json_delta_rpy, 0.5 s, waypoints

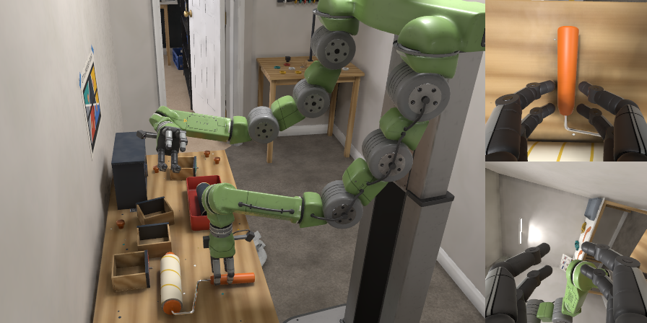R 589 -78 361, 8 100 1, 26 -1 -97, 42, tips 18 -29 146, 18 29 147, -18 29 147, -18 -29 146. L 494 50 38, -1 0 -100, 15 99 0, 32, tips 18 24 146, 18 -23 146, -18 -24 146, -18 24 146. Base. Camera 763 1011 938, -28 -83 -48, -95 31 1

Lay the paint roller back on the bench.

{"right": {"position": {"x": -0.5, "y": -0.2, "z": 0.7}, "rotation": {"roll": 0.2, "pitch": 0.6, "yaw": 0.1}, "grip": 0.34, "thumb": {"thumb_x": -0.2, "thumb_y": -0.4, "thumb_z": 0.6}, "index": {"index_x": 0.0, "index_y": -0.1, "index_z": 0.1}, "middle": {"middle_x": 0.0, "middle_y": -1.0, "middle_z": -0.8}, "ring": {"ring_x": 0.0, "ring_y": 0.3, "ring_z": 0.8}}, "left": {"position": {"x": 0.0, "y": 0.0, "z": 55.0}, "rotation": {"roll": -4.8, "pitch": -13.1, "yaw": 0.6}, "grip": 0.38, "thumb": {"thumb_x": 0.0, "thumb_y": 7.5, "thumb_z": 0.9}, "index": {"index_x": 0.0, "index_y": -8.7, "index_z": 0.9}, "middle": {"middle_x": 0.0, "middle_y": -8.0, "middle_z": 0.2}, "ring": {"ring_x": 0.0, "ring_y": 8.0, "ring_z": 0.2}}, "base": {"forward": -0.6, "left": 0.1, "turn_left": 0.0}}
